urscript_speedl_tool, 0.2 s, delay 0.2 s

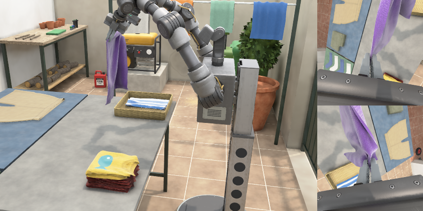R -207 329 1980, -52 85 -5, -84 -49 24, 6. L -252 329 1753, -45 86 25, 87 48 -8, 4. Base. Camera 923, 1 37 93, 100 -1 0

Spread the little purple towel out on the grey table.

speedl(in_tool([-0.002, -0.001, 0.000, 0.00, 0.00, 0.00]), a=5) # right
rq_move(244) # right
speedl(in_tool([0.004, 0.000, 0.000, 0.00, 0.00, 0.02]), a=5) # left
rq_move(255) # left
set_base([0.000, 0.000, 0.00])
